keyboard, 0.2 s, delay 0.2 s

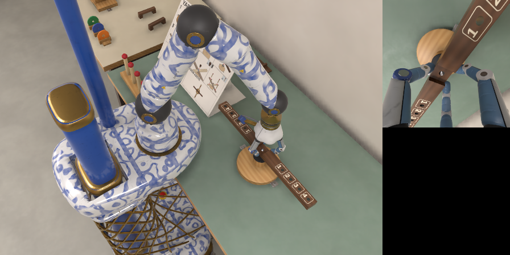R 231 993 630, 5 100 3, 85 -6 53, 41, tips 0 -34 147, 23 14 145, -22 13 145. Base. Camera 1103, -2 81 59, 100 2 0

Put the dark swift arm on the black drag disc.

> f7 x15
